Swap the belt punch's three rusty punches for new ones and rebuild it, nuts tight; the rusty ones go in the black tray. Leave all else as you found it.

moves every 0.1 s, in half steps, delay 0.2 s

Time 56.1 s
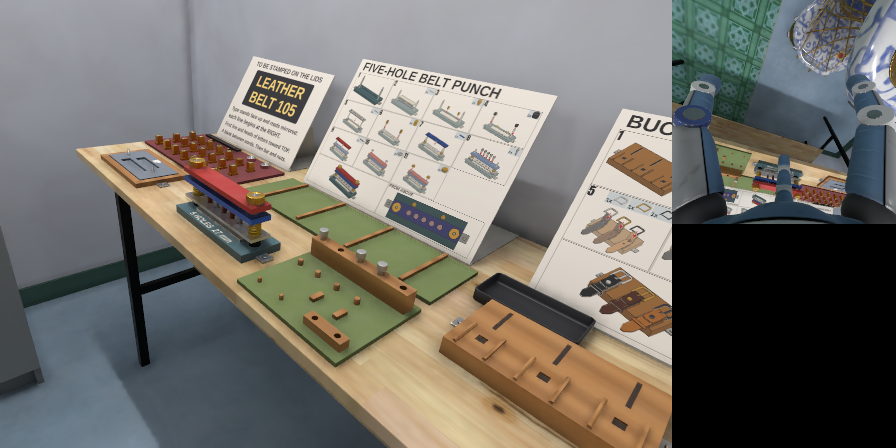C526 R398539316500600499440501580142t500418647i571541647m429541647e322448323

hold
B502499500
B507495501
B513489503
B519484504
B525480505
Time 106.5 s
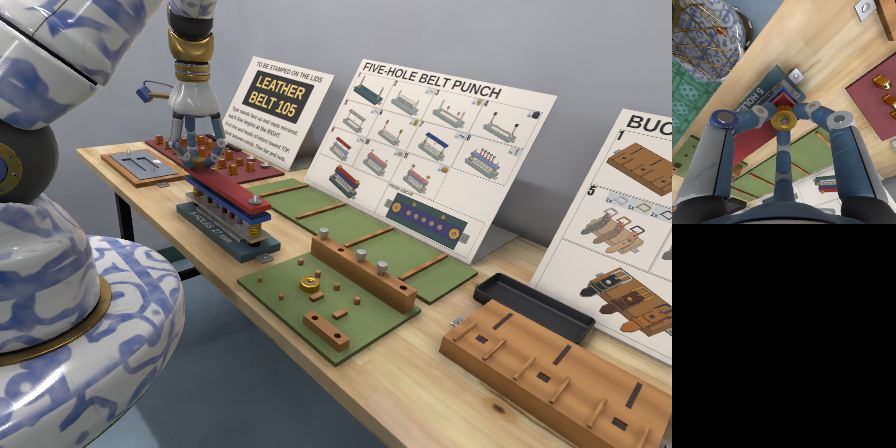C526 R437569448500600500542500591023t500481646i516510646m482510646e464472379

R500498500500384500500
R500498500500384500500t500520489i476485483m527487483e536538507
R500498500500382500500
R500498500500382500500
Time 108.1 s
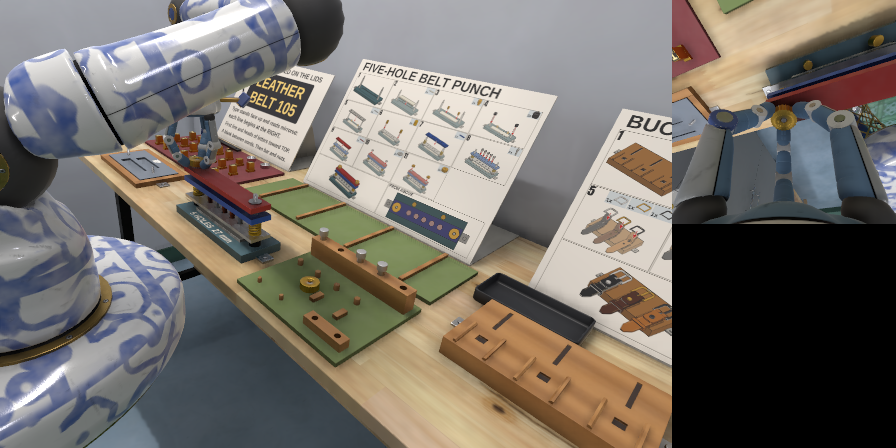C526 R438568448500600500497500400025t500480646i517510647m481510646e487502384

R501500498498616499500t500497499i502502499m497502500e488468493
R500498500500616500500t500497499
R500498500500616500500e484466492
R500500500500618500500t500499500i502501500
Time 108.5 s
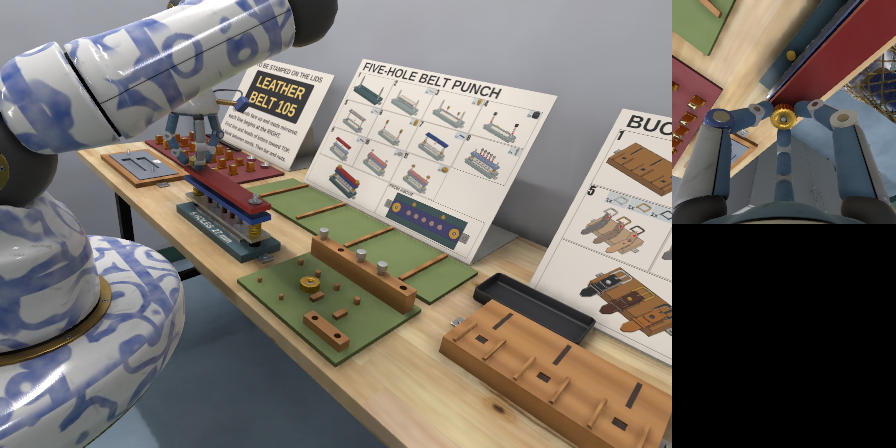C526 R438568448501600500433500425030t500477646i519512646m479512646e485496383

R500500500500618500500t500499501e479464494
R500498500499616502500m499500500
R500498500499616502500e475466493
R500500500498616499500
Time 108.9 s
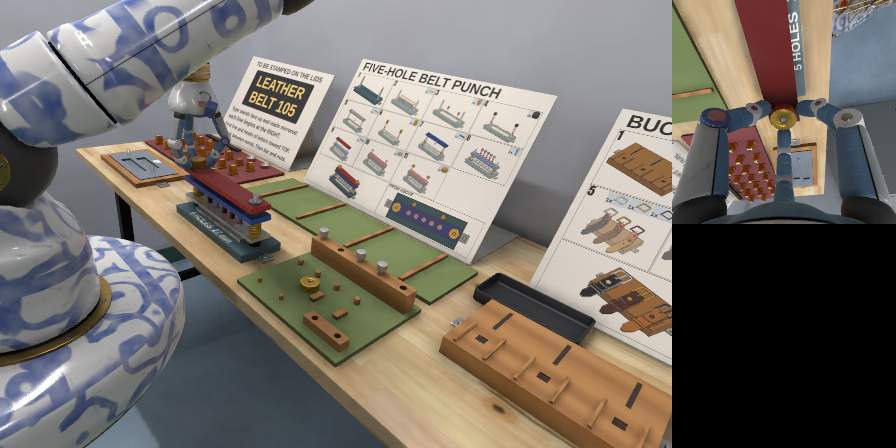C526 R437568448501600500400501506035t500475646i522513646m478513646e480488382

R500500500498616499500e470466495
R500498500500616500500
R501498498500616500500e469466493
R500498500500616500500
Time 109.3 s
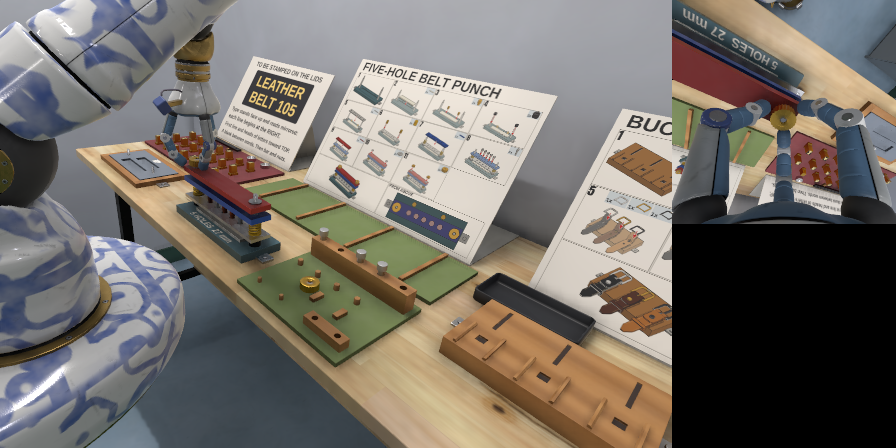C526 R437568448500600500442500582036t500474647i522513646m477513646e474480380

R502500501500616500500
R500500500500616500500e465474496
R500498500500616500500
R500498500500616500500
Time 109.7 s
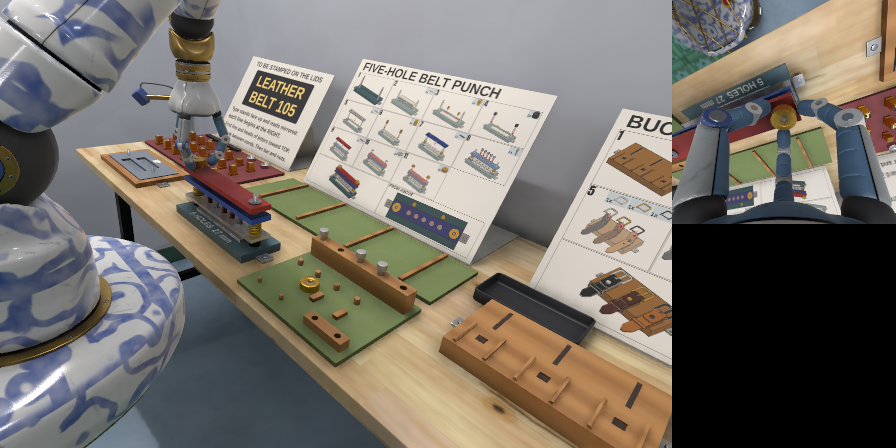C526 R438568448500600500528500596036t500474647i522513646m477513646e465473379

R500498500500616500500e467478499
R501500498500616500500
R503500499500616500500t500503500i499499500m502499500
R500498500500616500500t500505500i497498500m504498500
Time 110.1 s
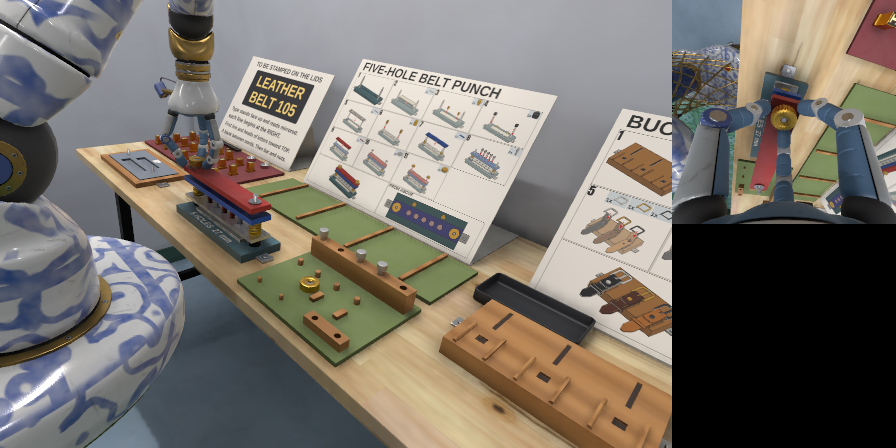C526 R437568448500600500593500538036t500474647i522513646m477513646e457468379

R499498502500616500500e470488500
R500500500500616500500t500505500i497498500m504498500
R501500498500608500500t500505500i497498500m504498500
R500498500500566500500t500500499i497498500m499500500
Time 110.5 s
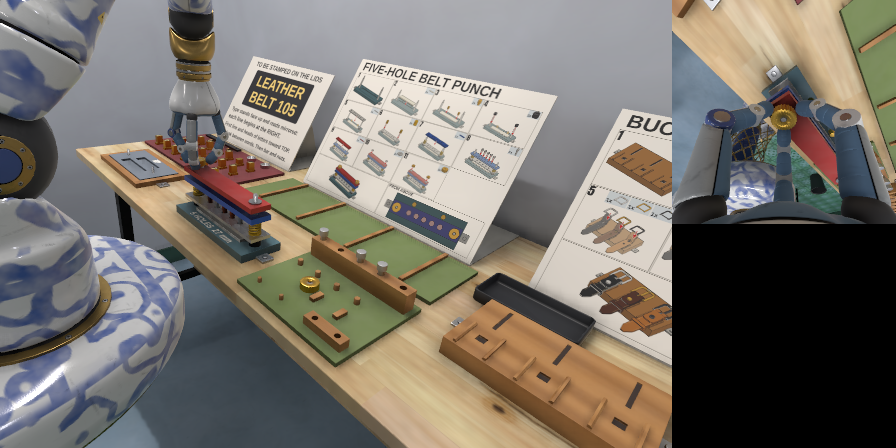C526 R438568448500600500581500441029t500478647i520512646m480511646e448463379

Rt500502499i499500500m501499499
Rt500509496i489494495m511493495
Rt500518492i481490489m521488488
R500500500500492500500i481489489m521488488
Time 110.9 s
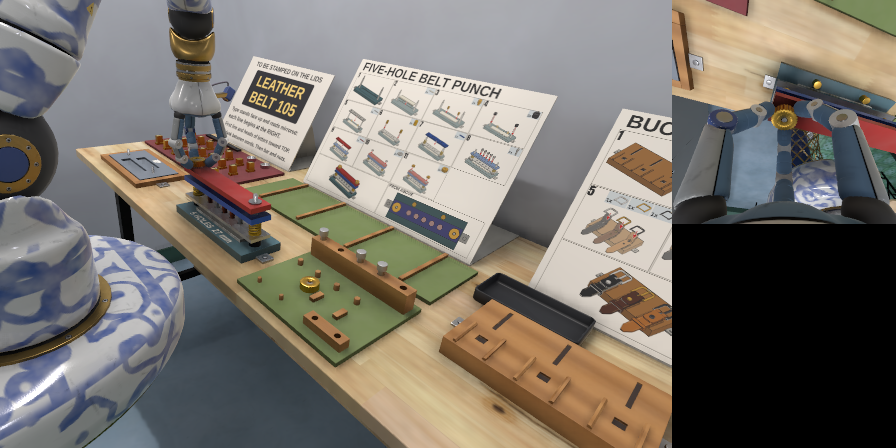C526 R438568448500600500551500414027t500479646i519510647m480511647e445462379

R501498498500450500500t500515493i483491491m518489490
R501498498500406500500i483490490m519489489e530510498
R501498498500388500500t500516492i482489489m520489488
R501498498500382500500t500518491i479488487m523487486
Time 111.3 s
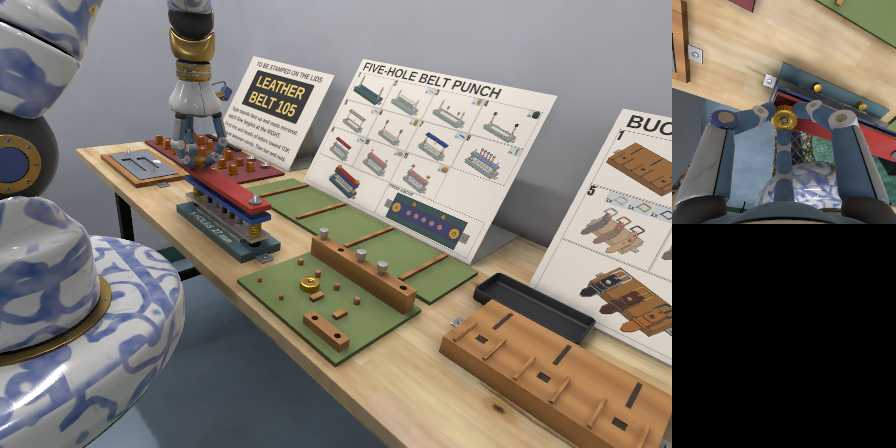C526 R437568448500600500565500424023t500481646i517510646m482510646e446463379

R501498498500382500500t500520489i477487485m525486484e536514500
R501498498500384500500
R501498498502384501500e539520499
R500498500502384501500
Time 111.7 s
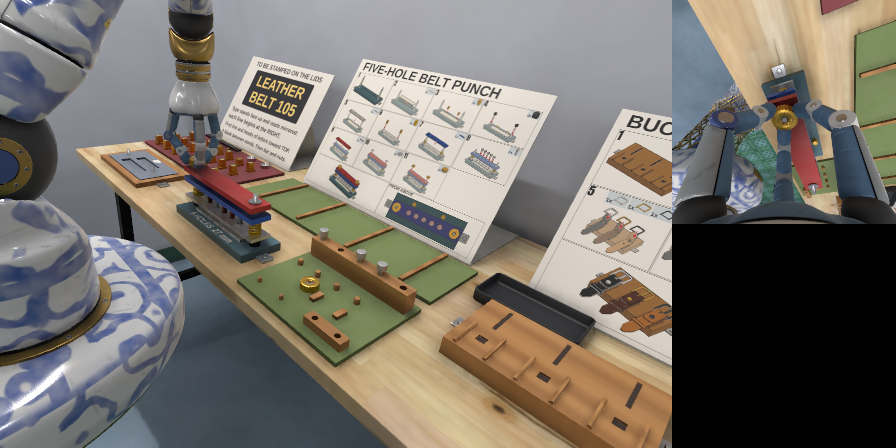C526 R437568448500600500600500502023t500481646i517510645m483510646e454466379

R502498501500384500500
R502498501500384500500e542526502
R500498500500384500500
R500498500500382500500
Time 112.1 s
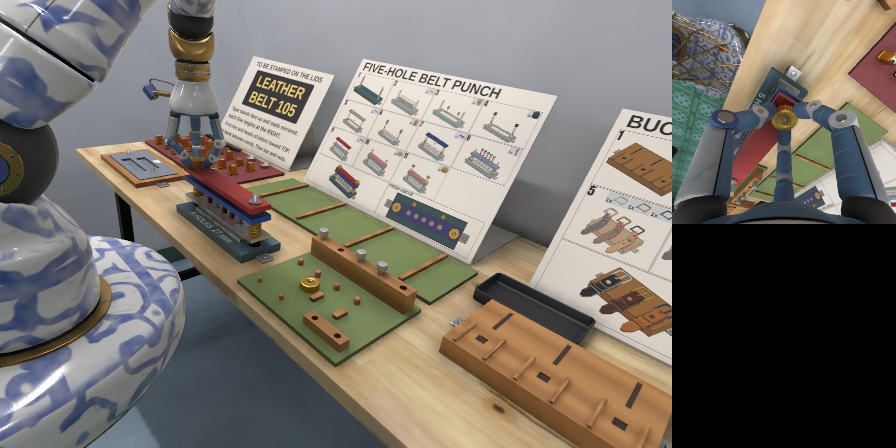C526 R437568448500600500561500579023t500482646i517510645m483510646e462470379

R500498500499382502500e539534503
R500498500501384503500
R500498500502384501500e537538505
R497498501500384500500
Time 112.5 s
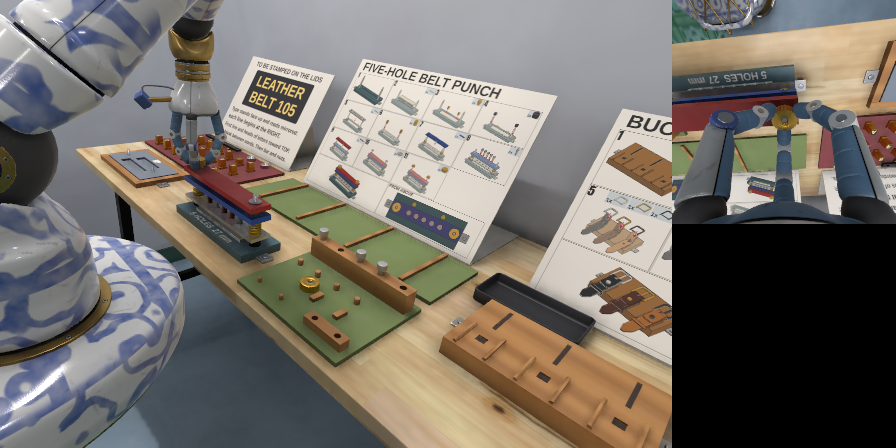C526 R438568448500600500476500597023t500482646i517510645m483510646e471477380

R497498501500384500500
R498498499500384500500e528538506
R498498499500382500500
R498498499499382502500
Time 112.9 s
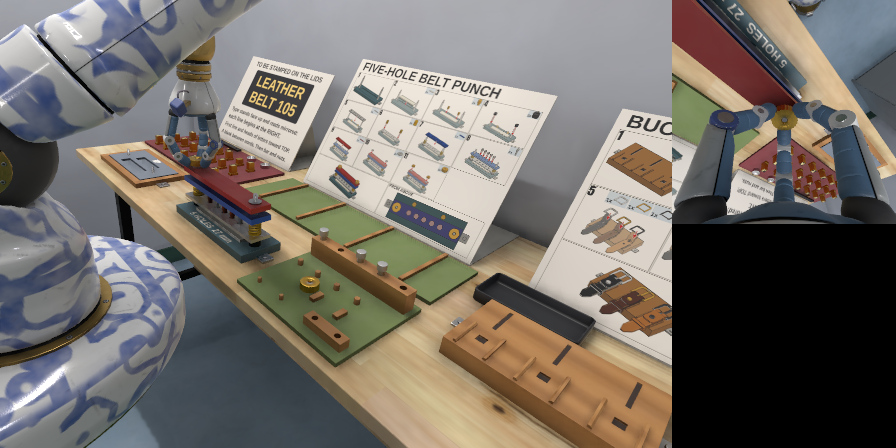C526 R438568448500600500409500542023t500482646i517510645m483510646e478485381

R496498499500384500500e521538507
R496498499502384501500
R496498499499384502500
R496498499500384500500t500515493i482489489m520489489e514534509
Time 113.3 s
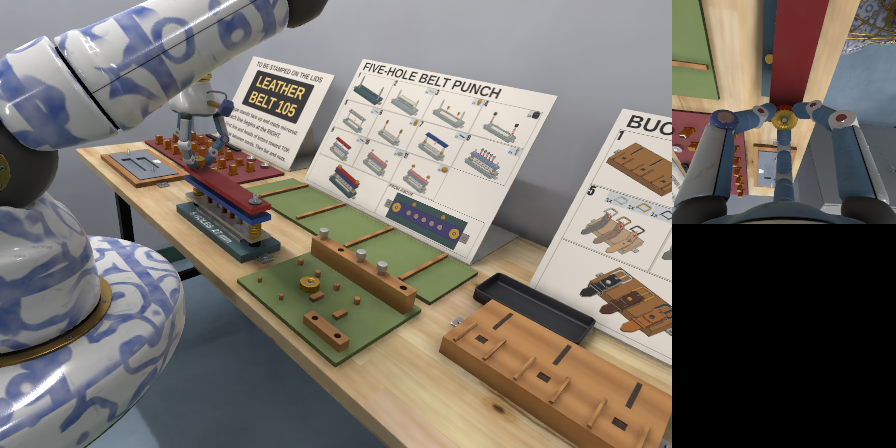C526 R438568448500600500411500455023t500482646i517510645m483510646e483493382

R497498497500384500500t500505498i493496497m507496497
R497498497500400500500t500499500i500501500m499500500e511528506
R497498497500482500500t500499500i501501500m499501500
R498498499500570500500t500499500i501501500m499501500e493482495
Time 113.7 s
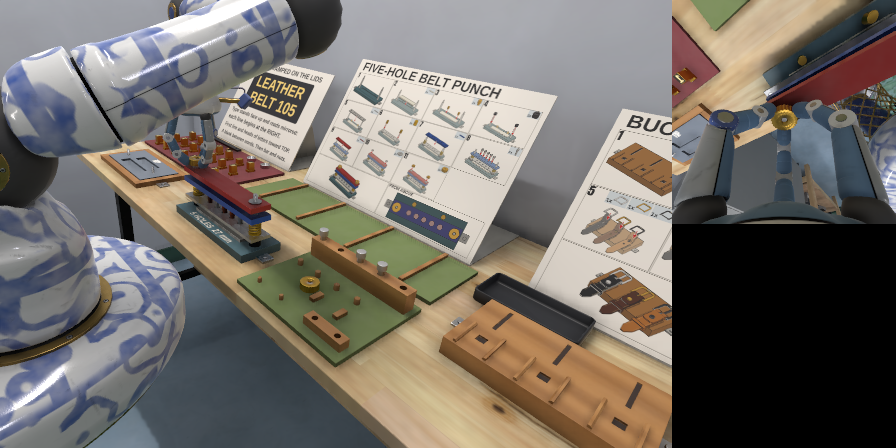C526 R438568448500600500479500402023t500481646i517510645m482510646e486501384

R498500499498610499500t500499500i501501500m498501500
R499500497498618499500t500498499i502502499m497502499e488466493
R499498497500616500500t500498499m498501500
R500500500500616500500i501501500e484466492
